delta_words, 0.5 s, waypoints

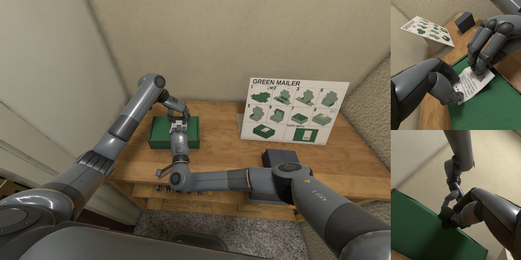R -82 515 416, -5 46 89, -3 -89 46, 0, tips 17 44 123, 24 55 124, 6 54 125, -13 47 119. L -82 521 494, -1 100 -1, -100 -1 -1, 30, tips 16 -24 124, 26 -71 125, 6 -70 124, -15 -71 121. Base. Head 8 50. Camera 615, 0 77 64, 100 0 0

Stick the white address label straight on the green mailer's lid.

R up 1 tipaway 0t502517493i500490496m500493496r500500500 L left 1 down 18 near 16 tipaway 0t500500500i500501500m500500500r499499500 B500500500 E501500
